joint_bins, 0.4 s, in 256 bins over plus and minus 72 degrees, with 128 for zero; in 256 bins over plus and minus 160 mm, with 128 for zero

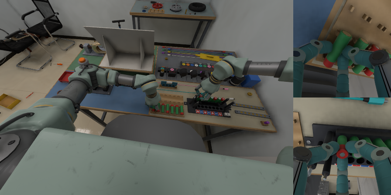R joints 100 47 -126 104 -109 72 -31, 476 -291 77, 0 0 -100, -42 -91 0, 13, tips 0 -14 146, 12 7 147, -14 9 146. L joints 67 21 -93 112 -142 91 36, 383 -6 24, 0 -20 -98, 87 -48 10, 10, tips 0 9 145, 21 -13 147, -6 -2 145. Torso joints 396. Base. Camera 94 8 615, 51 8 -86, 14 -99 0

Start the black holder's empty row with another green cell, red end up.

129 128 128 128 128 129 128 34 128 123 129 132 131 130 124 131 129 128 130 140 130 137 132 140 0 128 128 128 128 128 128 128 128 128 128 128 128 128
